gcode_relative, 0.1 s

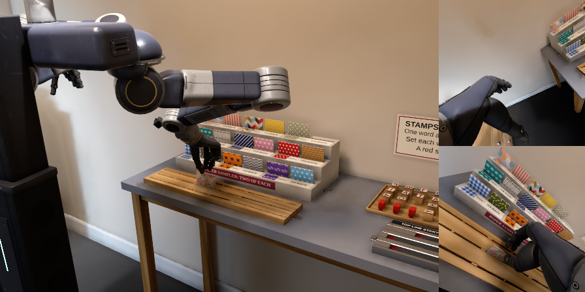R 421 -155 84, 6 -1 -100, 99 -14 7, 13, tips 15 33 124, 24 61 126, 7 61 125, -10 40 66, -22 39 60. L 372 350 320, 0 0 -100, -100 0 0, 96, tips 15 12 123, 21 -106 124, 4 -106 125, -13 -107 122, -28 -104 102. Base. Camera -626 -808 589, 82 47 -33, 48 -88 -5

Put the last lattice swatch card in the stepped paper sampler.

T1 G91 G1 X0.6 Y-0.1 Z-7.8 A0.0 B0.0 C0.0 S13.1
